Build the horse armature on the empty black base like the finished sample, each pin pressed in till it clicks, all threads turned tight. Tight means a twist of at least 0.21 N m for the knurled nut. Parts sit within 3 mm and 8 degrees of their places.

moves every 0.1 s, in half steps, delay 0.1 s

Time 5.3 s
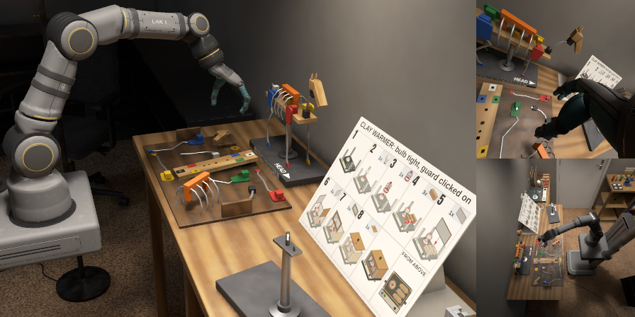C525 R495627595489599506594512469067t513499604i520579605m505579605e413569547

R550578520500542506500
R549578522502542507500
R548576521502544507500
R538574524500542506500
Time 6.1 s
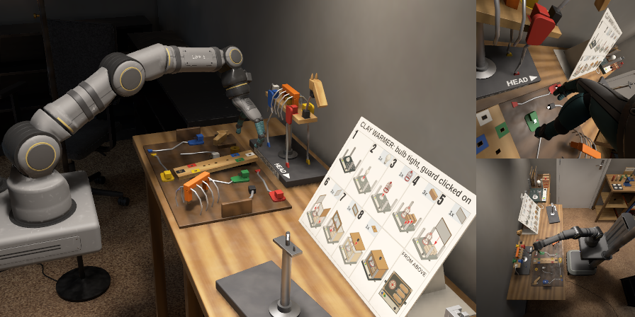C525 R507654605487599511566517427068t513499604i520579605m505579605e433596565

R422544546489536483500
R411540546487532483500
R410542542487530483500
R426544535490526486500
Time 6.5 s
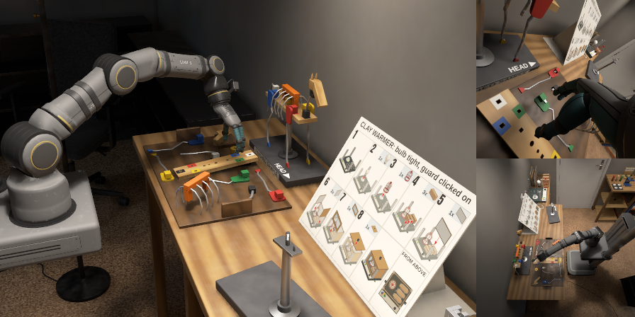C525 R494662612499600507550506414068t513499604i520579605m505579605e427599573

R441548528491520488500
R462544516496512492500
R478540509497506497500
R490530503
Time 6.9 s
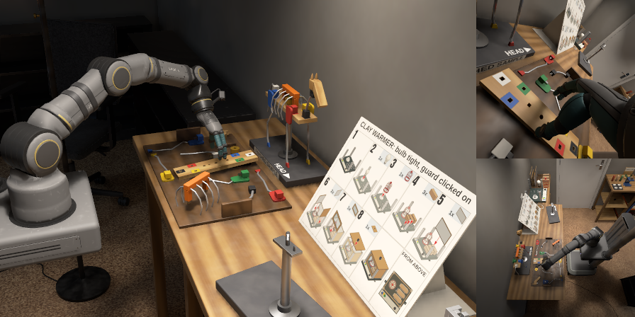C525 R484670617506600502540499408068t513499604i520579605m505579605e422602579

R498522499500502500500
hold
hold
hold
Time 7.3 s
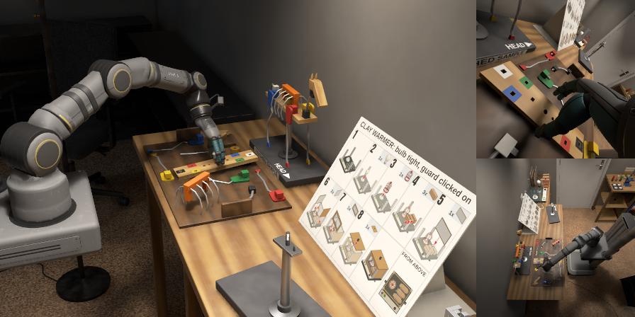C525 R483674617507600501539499408068t513499604i520579605m505579605e422604580

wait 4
R501498496
hold
hold
R501498498
hold
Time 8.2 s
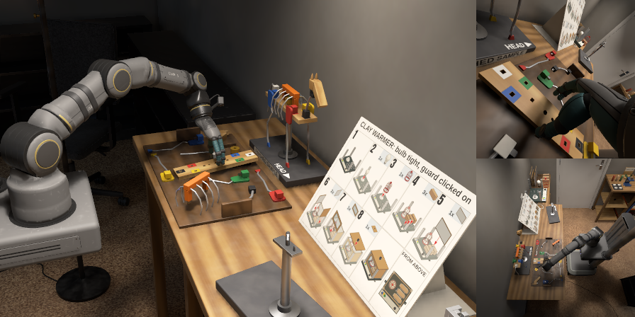C525 R484673617507600501539499408068t513499604i520579605m505579605e422604580

R501500498
R501504498
R501510498
R503518499
R503522499
R501526498
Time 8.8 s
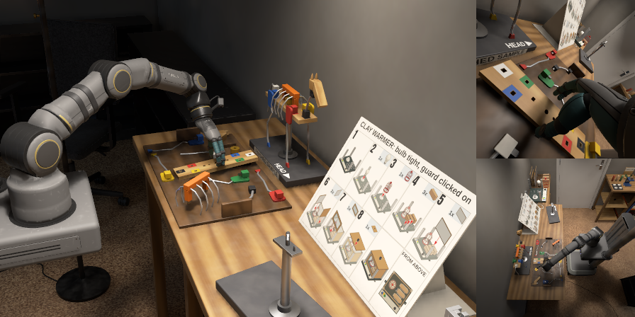C525 R484675617507600502539499408068t513499604i520579605m505579605e422604580

R501522498
R501516498502500501500
R501508498
hold
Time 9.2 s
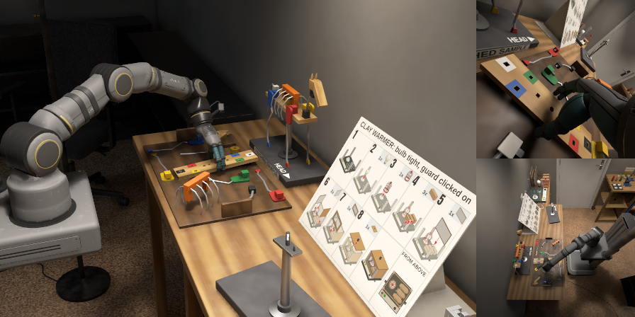C525 R484679617507600502539499408068t513499604i520579605m505579605e423607581

hold
hold
Rt500505500i500495500m500495500
hold
Rt500505500i500495500m500495500
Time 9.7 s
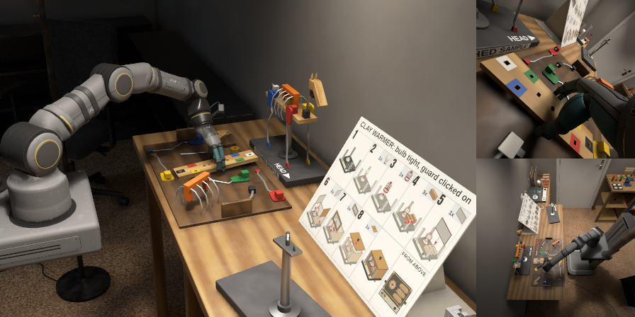C525 R484680617506600502539500408063t513502604i520577605m505577605e423606581

Rt500505500i500495500m500495500
Rt500505500i500495500m500495500
Rt500505500i500495500m500495500
Ri500498500m500498500
Rt500515499i500494500m500494499
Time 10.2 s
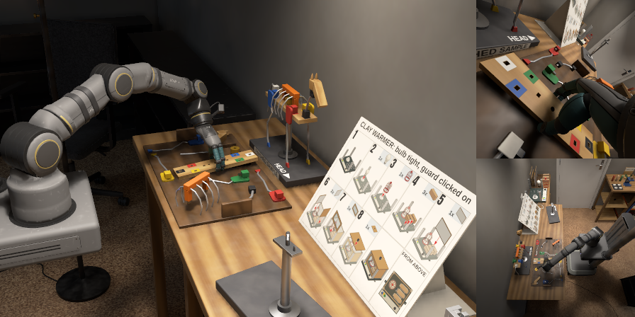C525 R484680617506600502539500408053t513506604i520571605m505571605e423606581

Rt501526496i499489499m500489497
Rt502529495i499487499m500487497
Rt502529494i499485498m500485497
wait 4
R501494498
R501488498
R501474498
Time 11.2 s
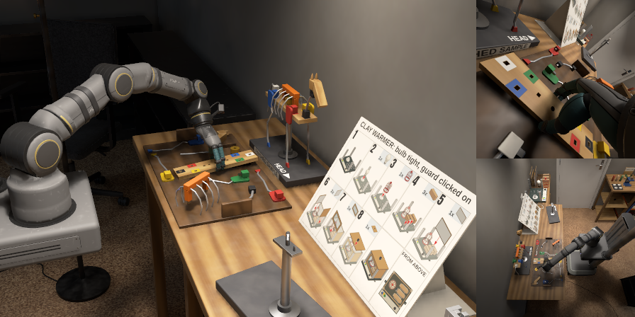C525 R484679617506600502539500408050t513508604i520571605m506571605e423606581

R499456496501498503500
R498436489502496505500
R494418476505494510500
R490408462507488517500
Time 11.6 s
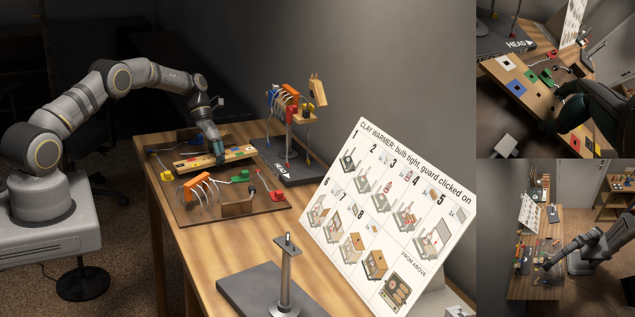C525 R483673617505600503540500408050t513508604i520571605m506571605e422602579

R486402450510484525500
R484402439513480530500
R480402431516478533500
R479404429517476536500
